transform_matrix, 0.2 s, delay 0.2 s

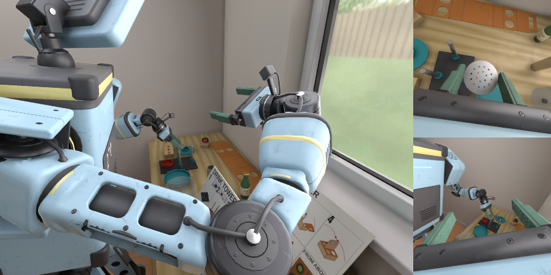R 416 -45 495, -44 89 -7, 81 43 40, 110. L 335 409 174, 64 -5 -76, -8 -100 0, 63. Base. Camera 192 -586 641, 26 88 -40, 96 -29 -1
right matrix: -0.392 0.807 -0.442 0.416 -0.121 0.431 0.894 -0.045 0.912 0.404 -0.072 0.495; gripper: 0.110
left matrix: 0.761 -0.081 0.644 0.335 -0.060 -0.997 -0.055 0.409 0.646 0.003 -0.763 0.174; gripper: 0.063
base: 0.000 0.000 0.000

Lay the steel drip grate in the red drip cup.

right matrix: -0.393 0.806 -0.442 0.416 -0.121 0.432 0.894 -0.045 0.912 0.404 -0.072 0.495
left matrix: 0.764 -0.043 0.644 0.262 -0.031 -0.999 -0.030 0.464 0.644 0.003 -0.765 0.145; gripper: 0.054
